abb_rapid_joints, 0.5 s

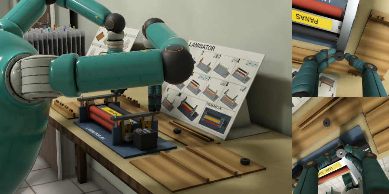R joints 111 60 -61 108 98 -100 -167, 477 -119 917, 0 0 -100, -48 -88 0, 20, tips 0 -19 145, 12 18 146, -12 19 146. L joints 153 65 -120 110 -61 67 161, 477 151 913, 0 0 -100, -18 98 0, 21, tips 0 18 145, 12 -19 147, -12 -19 147. Torso joints 366. Base. Camera -275 -1378 1308, 48 84 -24, 87 -50 0
T_ROB_R: MoveAbsJ [111.0,59.7,-61.4,108.4,97.9,-99.7,-166.8], vmax, fine, tool0;
T_ROB_R: g_MoveTo 20.1;
T_ROB_R: Set_thumb [0.0,-18.6,145.1];
T_ROB_R: Set_index [11.5,17.8,146.5];
T_ROB_R: Set_middle [-11.5,19.3,146.5];
T_ROB_L: MoveAbsJ [152.7,64.5,-120.0,110.0,-60.8,67.0,160.7], vmax, fine, tool0;
T_ROB_L: g_MoveTo 20.6;
T_ROB_L: Set_thumb [0.0,18.3,145.4];
T_ROB_L: Set_index [11.5,-19.3,146.8];
T_ROB_L: Set_middle [-11.5,-19.5,146.8];
Set_torso [366.5];
Set_base [0.0,0.0,0.0];

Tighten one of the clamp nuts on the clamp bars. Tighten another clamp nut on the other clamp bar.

T_ROB_R: MoveAbsJ [111.3,59.9,-61.7,108.6,98.0,-99.5,-142.8], vmax, fine, tool0;
T_ROB_R: g_MoveTo 0.0;
T_ROB_R: Set_thumb [0.0,-3.0,139.6];
T_ROB_R: Set_index [11.5,4.9,142.5];
T_ROB_R: Set_middle [-11.5,8.8,143.4];
T_ROB_L: MoveAbsJ [149.7,65.4,-115.7,109.9,-62.9,69.5,138.4], vmax, fine, tool0;
T_ROB_L: g_MoveTo 0.0;
T_ROB_L: Set_thumb [0.0,1.6,138.9];
T_ROB_L: Set_index [11.5,-6.6,142.7];
T_ROB_L: Set_middle [-11.5,-7.0,143.1];
Set_base [0.2,0.2,0.0];
